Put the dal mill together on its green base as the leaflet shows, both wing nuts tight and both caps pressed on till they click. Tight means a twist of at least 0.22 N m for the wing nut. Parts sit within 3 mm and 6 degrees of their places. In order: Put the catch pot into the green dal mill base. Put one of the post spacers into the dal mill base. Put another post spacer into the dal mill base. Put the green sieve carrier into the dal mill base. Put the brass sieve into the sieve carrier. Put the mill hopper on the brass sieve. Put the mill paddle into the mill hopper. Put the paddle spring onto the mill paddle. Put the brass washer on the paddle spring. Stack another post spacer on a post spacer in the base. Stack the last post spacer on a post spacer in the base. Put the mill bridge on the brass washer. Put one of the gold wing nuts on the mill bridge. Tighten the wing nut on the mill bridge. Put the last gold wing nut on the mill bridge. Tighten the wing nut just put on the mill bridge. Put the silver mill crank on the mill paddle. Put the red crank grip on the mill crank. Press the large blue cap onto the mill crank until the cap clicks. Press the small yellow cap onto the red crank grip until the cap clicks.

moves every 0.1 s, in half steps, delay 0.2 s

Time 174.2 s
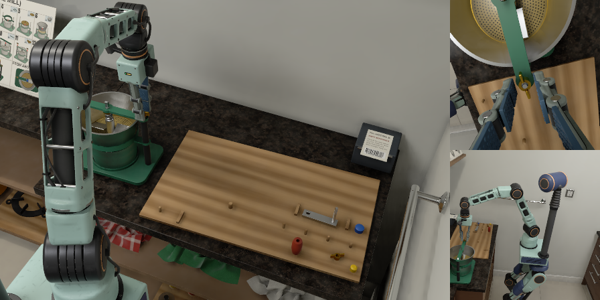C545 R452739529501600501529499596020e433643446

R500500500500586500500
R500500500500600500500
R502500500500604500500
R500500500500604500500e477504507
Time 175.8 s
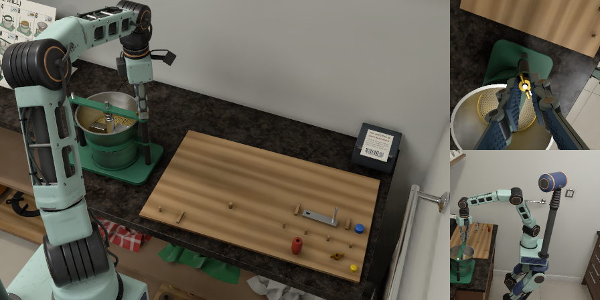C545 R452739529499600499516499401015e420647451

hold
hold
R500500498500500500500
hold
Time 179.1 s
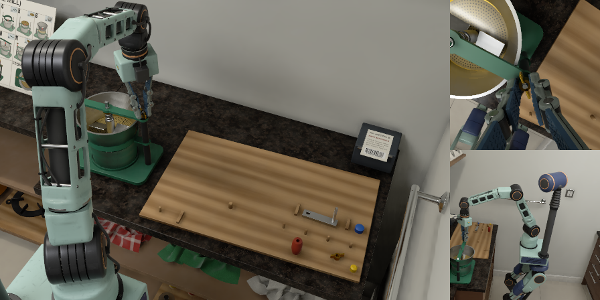C545 R452739529501600499595499532015e429644448

R500500500502600500500
R500500500502602500500
R500500500500602500500
R500500500500602500500e475508507
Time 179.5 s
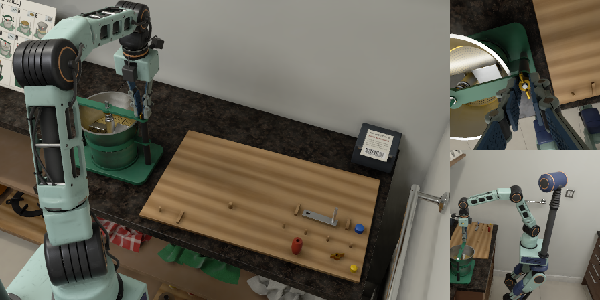C545 R452739529500600499590499456015e425645449

R500500498502602500500
R500500498502602500500
R500500498500602500500
R500500498500596500500
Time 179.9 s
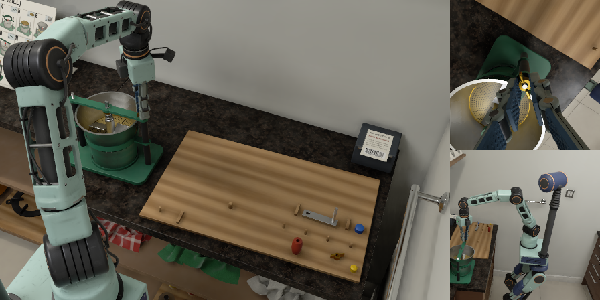C545 R452739529499600499533500406015e420646450

R500500498500560500500
hold
hold
hold
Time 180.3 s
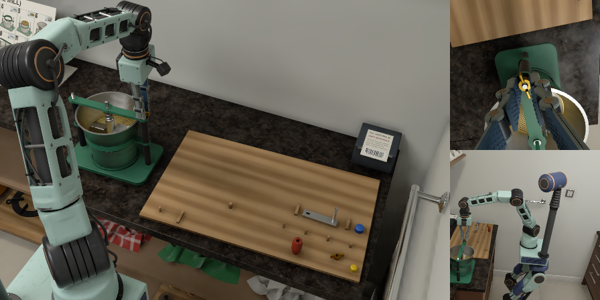C545 R452739529499600500470500405015e417648451

R500500498500492500529
R500500498498478500500
R500500498498442500500e508498501
R502500502500408500500
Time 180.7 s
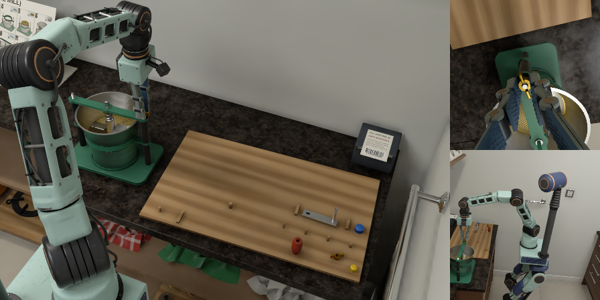C545 R452739529499600500471500404016e417648451

R500500502500392500500
R502500500500390500500
R500500500500390500500
R500498500500392500500
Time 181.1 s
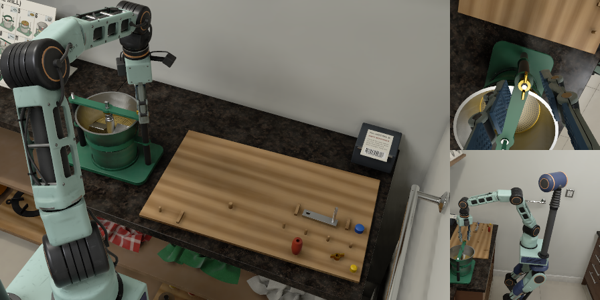C545 R452739529499600499530500405044e420646451

R500500500498390500500
R500500502498388500500e514498496
R500500502500392500500
R500500500500392500500
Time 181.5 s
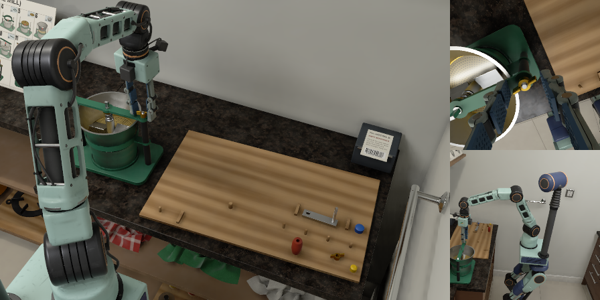C545 R452739529500600499591500460044e426645449

R502500498500390500500
R500500500500390500500
R498500500500390498500
R500500500500394498460
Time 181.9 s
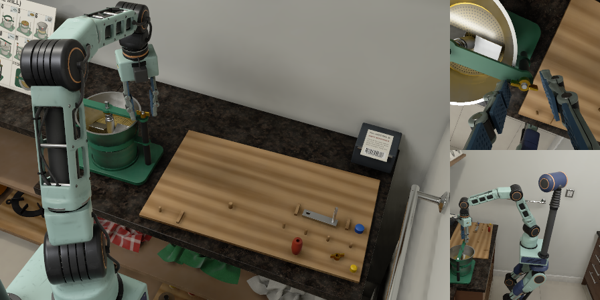C545 R452739529500600499592500540044e430644448

R500500500500420500460
R500500500498454500460
R500500500500484500462
R500500500500510500500
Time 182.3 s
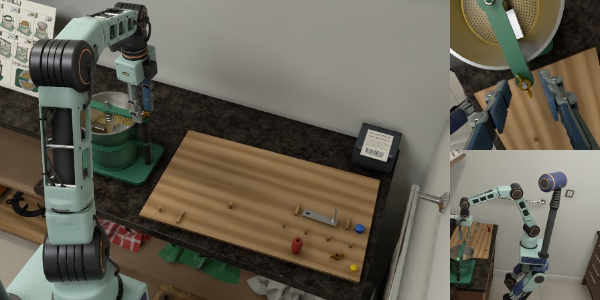C545 R452739529501600500540499592038e434643447

R500500500500550500500e486502504
R500500500500584500500
R500500500500600500500
R500500500500600500500
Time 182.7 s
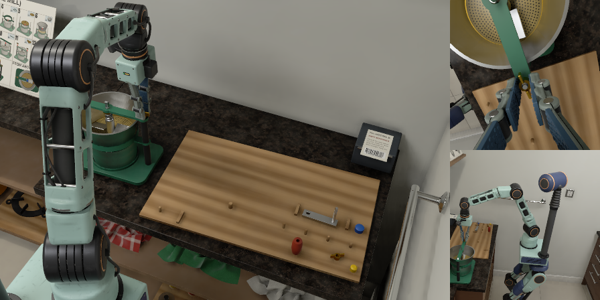C545 R452740529501600500548500588015e433643447

R500500500502600500500
R500500500502602500500
R500500500500602500500e477506507
R500500500500600500500
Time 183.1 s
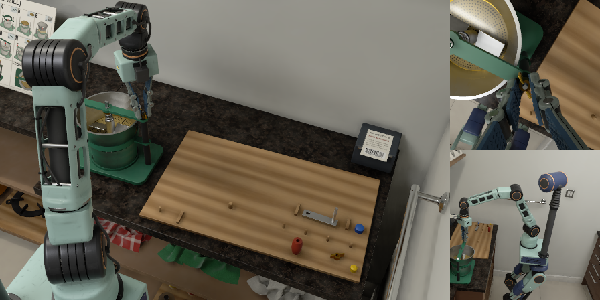C545 R452740529501600499595500531015e430644448

R500500500500600500500
R500500498502600500500
R500500500502602500500
R500500500500602500500
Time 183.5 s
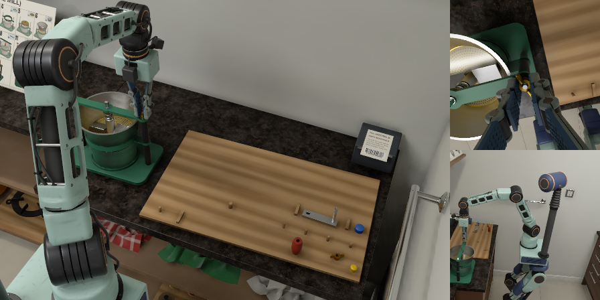C545 R452740529500600499590500456015e425645450

R500500500500602500500e473510509
R500500498500600500500
R500500498500600500500
R500500498500594500500
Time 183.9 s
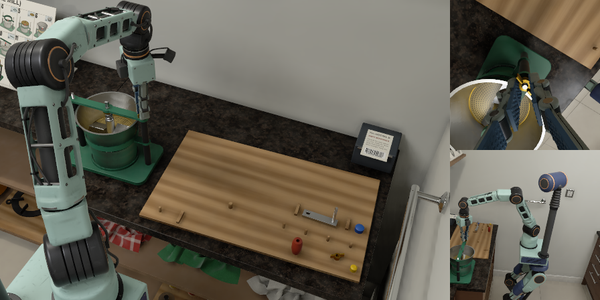C545 R452740529499600499533500406014e421646451

R500500498500558500500
R500500498500520500500
hold
hold
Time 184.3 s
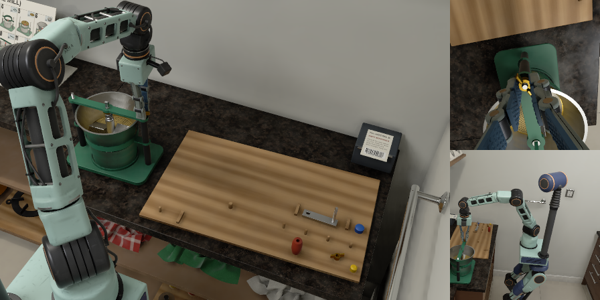C545 R452740529499600500472499404014e417648452

R500500498500492500530
R500500498500478500500
R500500498500442498500
R502498500500406498500
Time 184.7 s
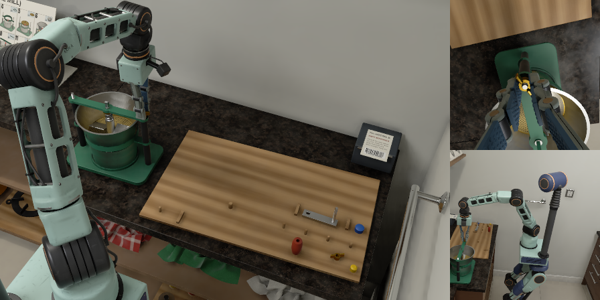C545 R452740529499600500472500404015e417648452

R500500500498390500500e522494497
R500500502498390500500
R498500502500390500500
R502498500500390500500
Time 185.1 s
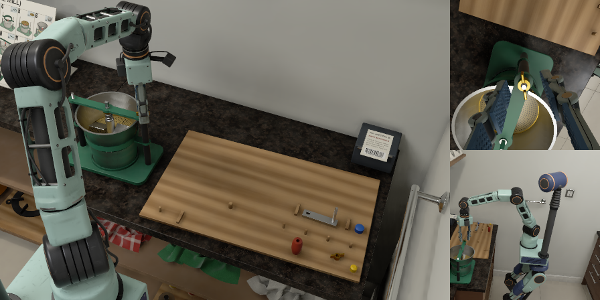C545 R452740529499600499532499405044e421646450

R502500500498390500500
R500500502498392500500
R500500500500392500500e513496494
R500500500500390500500
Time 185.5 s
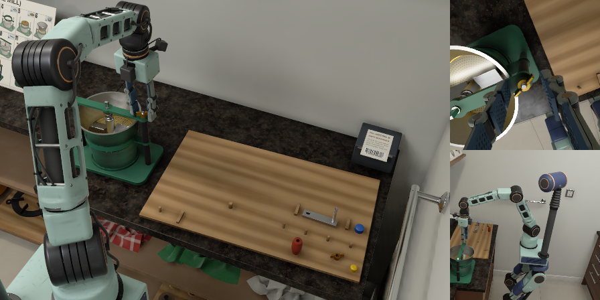C545 R452740529500600499592499461044e426645449

R500500500500390500500
R500500500500390500500
R500500500500390500500
R500500500498396498460
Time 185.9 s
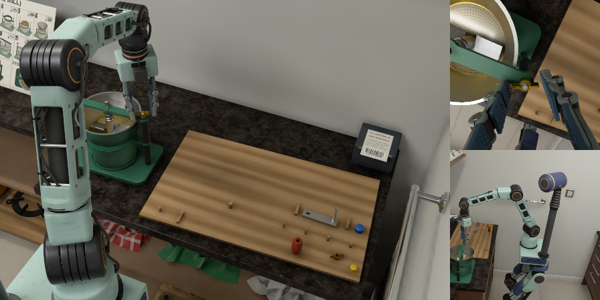C545 R452740529501600499591500541044e430644448

R500500500498422498460
R500500500500452500460
R500500500500482500466
R500500500500510500500
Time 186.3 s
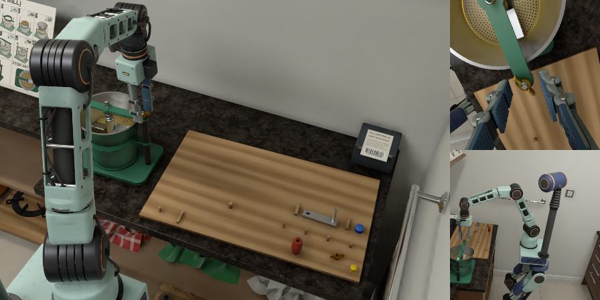C545 R452740529501600500539500592034e433643447

R500500500500550500500
R500500500502586500500e480502504
R500500500502600500500
R500500500502602500500
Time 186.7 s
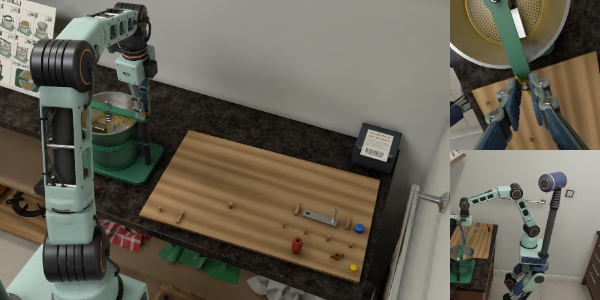C545 R452740529501600500546500589014e433643447

R500500500502602500500
R500500500502600500500
R500500500500600500500
R500500500500602500500
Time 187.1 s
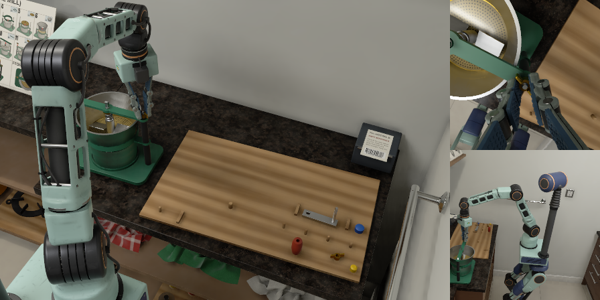C545 R452740529501600499595499531014e429644448

R500500500502602500500e476506505
R500500500502602500500
R500500500502602500500
R500500500502602500500
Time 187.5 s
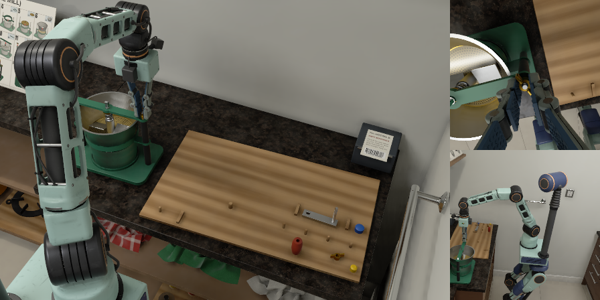C545 R452740529500600499590499456014e425645450

R500500500502602500500
R500500500500602500500e475508507
R500500498500600500500
R500500498500594500500
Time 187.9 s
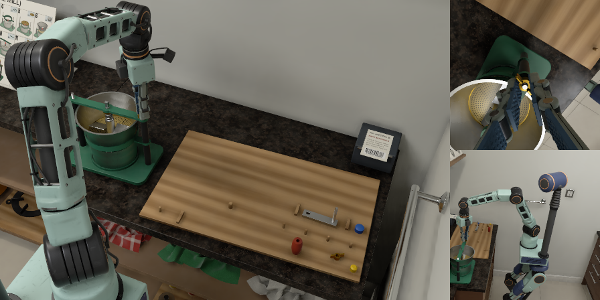C545 R452740529499600499533500406014e421646451

R500500498500558500500
R500500498500520500500
hold
hold
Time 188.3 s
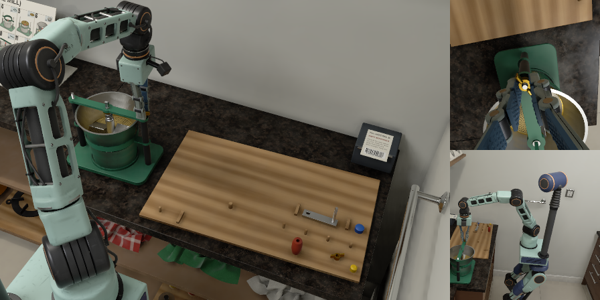C545 R452740529499600500471499404014e417648452

R500500498500492500530
R500500498500478500500
R502500500500442500500
R502500500500408500500
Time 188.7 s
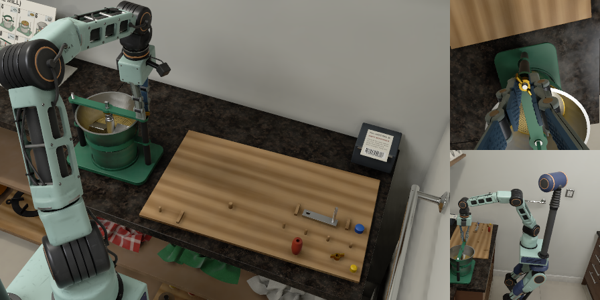C545 R451740529499600500472499404016e417648452

R500498500500392500500e519494494
R498500500500390500500
R498500502500390500500
R502500500498390500500
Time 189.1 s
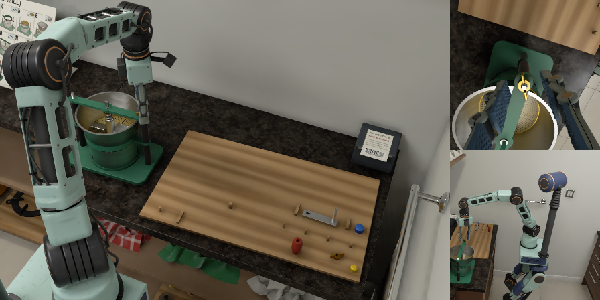C545 R452740529499600499531500405044e421646451

R502500500498390498500
R500500500500392500500
R500498500500390500500
R500500500500392500500
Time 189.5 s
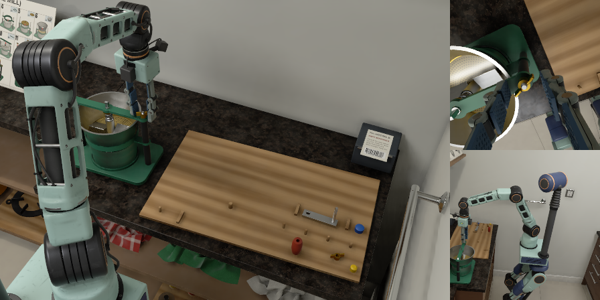C545 R452740529500600499592499460044e426645449

R500500500500392500500e512496497
R500500500498390500500
R498500500498388500500
R502500502500396500460
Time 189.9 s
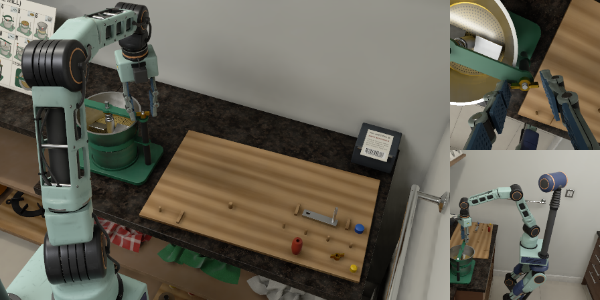C545 R452740529501600500591499541044e430644448

R500500500500422500460
R500500500500452500460
R500500500500484500468
R500500500500512500500
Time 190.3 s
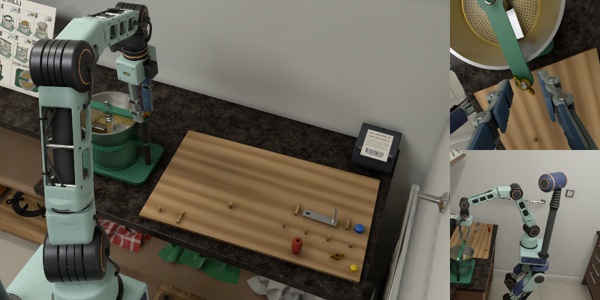C545 R452740529501600500539500592032e433643447

R500500500500550500500
R500500500502584500500
R500500500502600500500
R500500500500602500500
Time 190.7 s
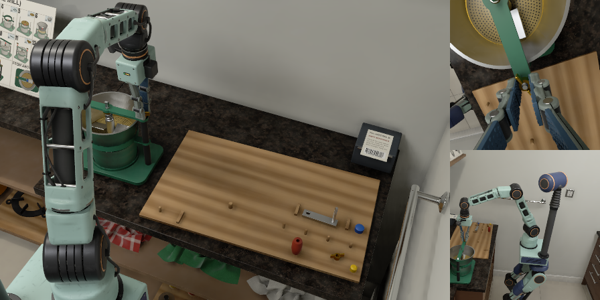C545 R452740529501600500547500588014e433643447

R500500500500602500500e477504507
R500500500500602500500
R500500500500600500500
R500500500500600500500
